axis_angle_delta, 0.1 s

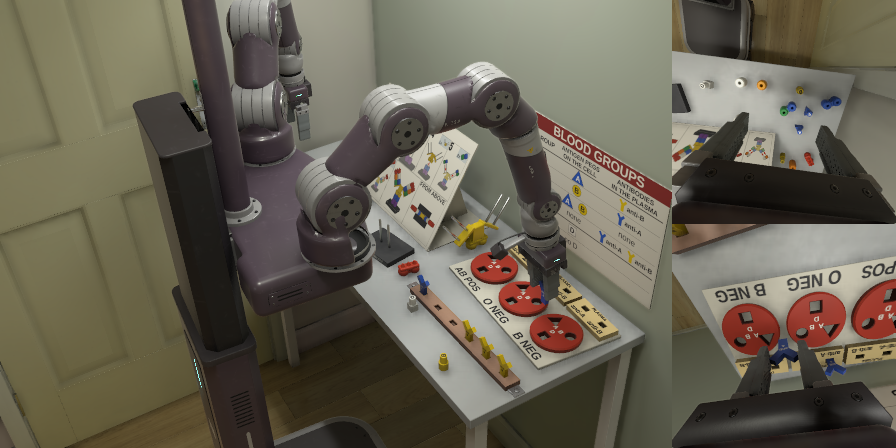R 486 -214 92, 13 0 -99, 0 100 -1, 38. L 239 500 199, 0 0 -100, 0 100 0, 94. Base. Camera -316 -1201 1164, 28 76 -58, 91 -40 -8

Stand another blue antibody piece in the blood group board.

right position: 4.8 -2.0 -0.3; rotation: 0.03 -0.39 -0.92 1.1; gripper: 3.2
left position: 0.0 0.0 0.0; rotation: 0.91 -0.41 -0.02 0.1
base: 0.0 0.0 0.0
